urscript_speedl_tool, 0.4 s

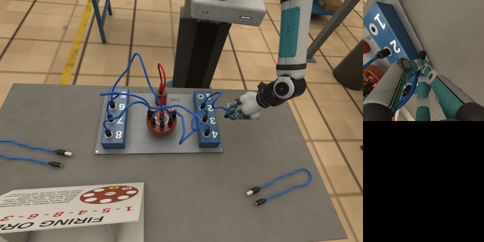R 283 634 452, -34 92 20, 13 25 -96, 3, tips 0 -12 148, 6 -3 150, 5 8 152, -5 4 150, -17 -9 147. Base. Camera 1537, 10 84 54, 99 -12 0

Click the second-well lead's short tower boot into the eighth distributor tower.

speedl(in_tool([-0.041, -0.014, -0.159, -0.33, 0.07, 1.16]), a=5)
rq_move(255)
set_thumb([0.000, 0.000, 0.000])
set_index([0.000, 0.000, 0.000])
set_middle([0.000, 0.000, 0.000])
set_ring([0.000, 0.000, 0.000])
set_little([0.000, 0.000, 0.000])
set_base([0.000, 0.000, 0.000])
